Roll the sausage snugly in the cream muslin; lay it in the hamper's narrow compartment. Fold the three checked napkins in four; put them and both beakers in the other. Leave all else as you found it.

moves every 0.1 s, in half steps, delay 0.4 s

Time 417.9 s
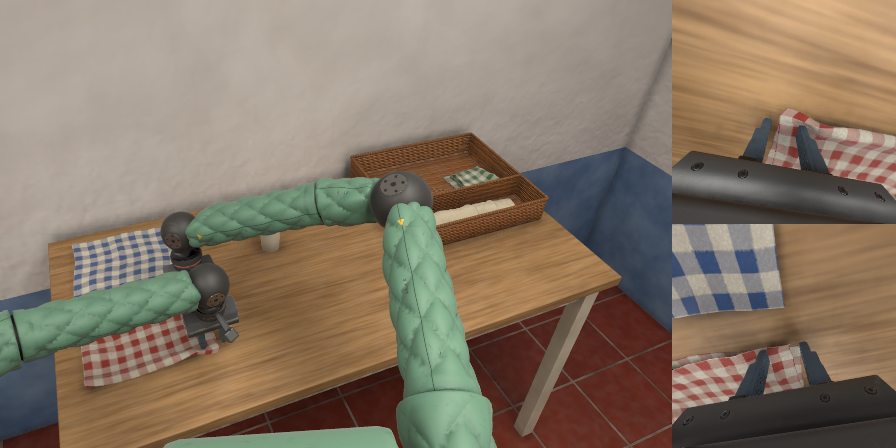C539 R428747474508599485589500545043e540647456 L440749452492599514411499455036e351672363

R499502498
hold
hold
R498500496502500499494 L497500497500500500495
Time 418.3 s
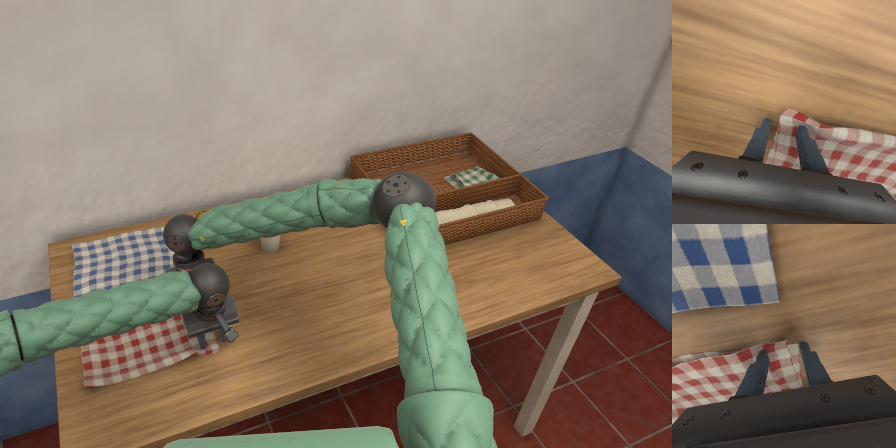C539 R429749473508598484590500544043e540648456 L440749452492599514411499455036e350672363

R493500494502500499487 L494500496500500500489
R493498492 L494500496
R493498494500500500492 L493500494502500499484
R493500494 L495500493
R493498494500500500492 L493500494500500500493
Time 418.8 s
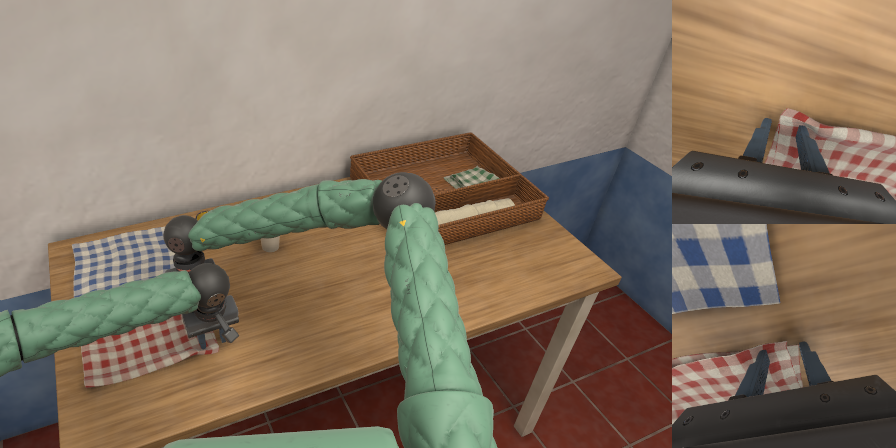C539 R428749473508598484590500544033e540648456 L440749452492599514411499455036e350672363

R493498492 L493500494
R493500492499498498495 L493500494500500500496
R491500493 L493500494
R491498493500500500495 L493500494499500498495
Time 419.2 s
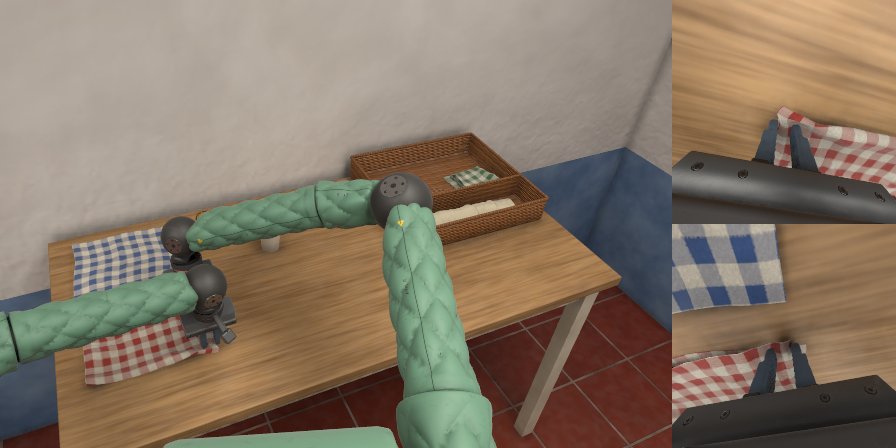C539 R427749472507598484590500544014e539649456 L439749451492599514411499455012e349672362

R493500492 L493500494
R493500494 L493500494
hold
hold
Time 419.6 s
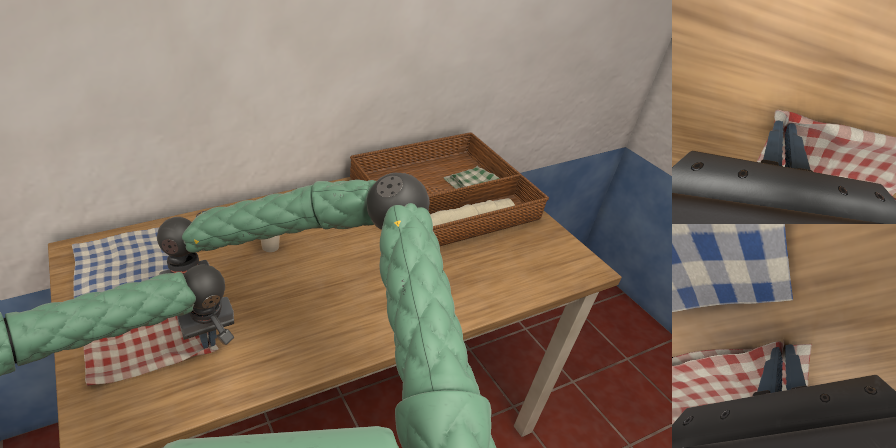C539 R425749471508598484590500545002e537649456 L438749451492599514411499455002e348673361

hold
hold
hold
R502498499503500501510 L502498499501500502510
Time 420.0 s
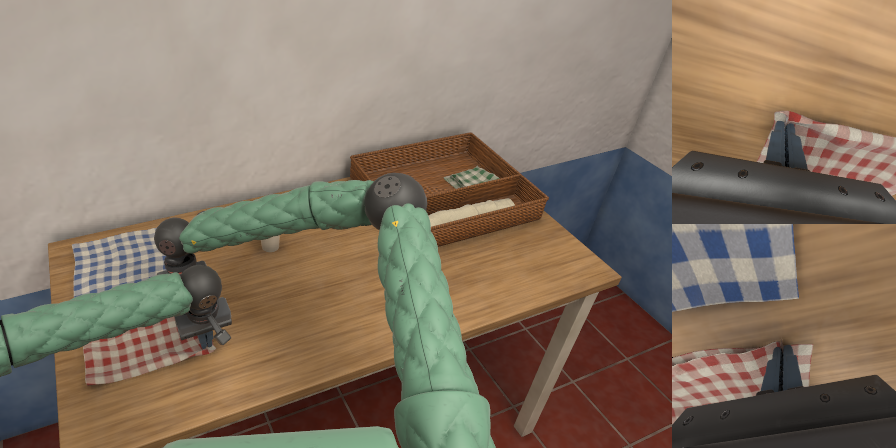C539 R424749471508598484590500544002e537649456 L437749450493599514411500455002e348673361

R507496501503500503521 L504496500501500502518
R512494502506500504500 L507494501501500502500
R514490503507500506512 L510492503501500502510
R512488504507500508500 L512490502502500504500
R512488504507500508508 L510488503502500506506
R510488503508500510500 L507488501
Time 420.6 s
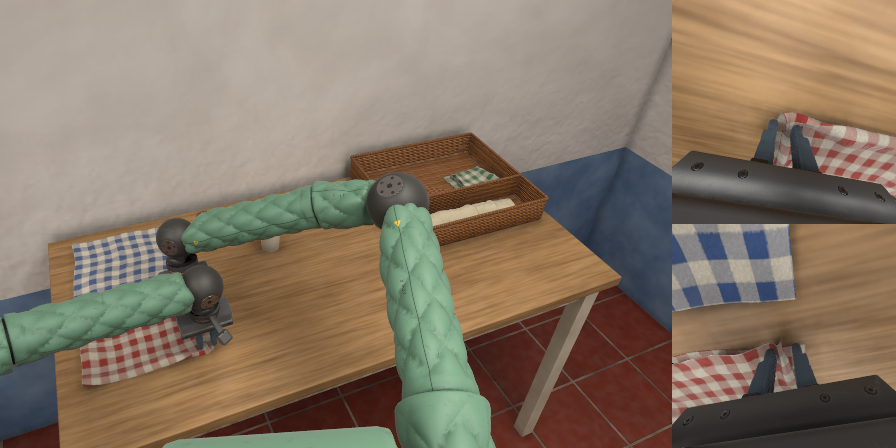C539 R426749471506599486590501544023e539648456 L438749451491599514411499455020e349672361

R507490501508500510503 L504490500500500504503
R504492500507502508500 L504492500500500504500
R502494499 L504492500
R501494497503500501500
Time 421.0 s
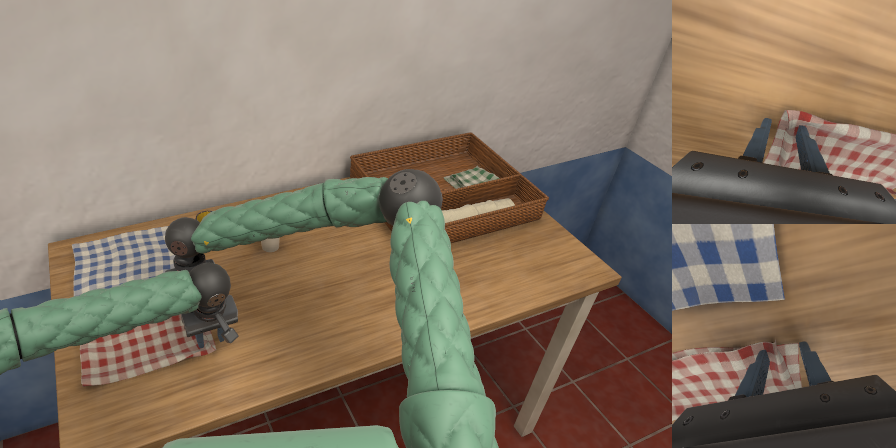C539 R428747472500600492589504545043e545646456 L440747452489598515411496455036e351671363

R499496498
hold
hold
hold
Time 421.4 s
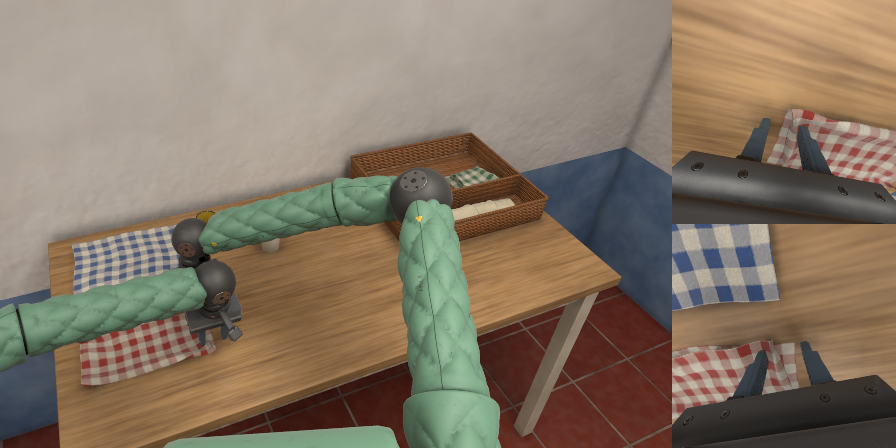C539 R429746473497600495590505544046e548645456 L441746452487598515411495455039e352670365

hold
hold
L500496496
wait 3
R498506494501502502500e484510502 L494504496501502502500
